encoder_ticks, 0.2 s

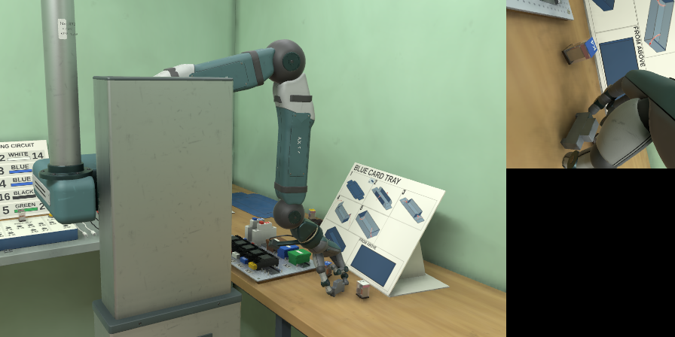R joints 103 67 115 -46 -38, -58 -472 25, -41 -12 -90, 29 -96 0, 40, tips 15 9 124, 15 84 125, 6 44 74. Torso joints 792. Base. Camera -989 362 556, 83 -52 -19, -52 -85 2
3219,2805,3362,1529,1613,40,15,9,124,15,84,125,6,44,74,792,0,0,2048

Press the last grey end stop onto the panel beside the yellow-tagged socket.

3219,2804,3362,1530,1613,35,15,14,124,15,78,125,6,44,74,792,0,0,2048
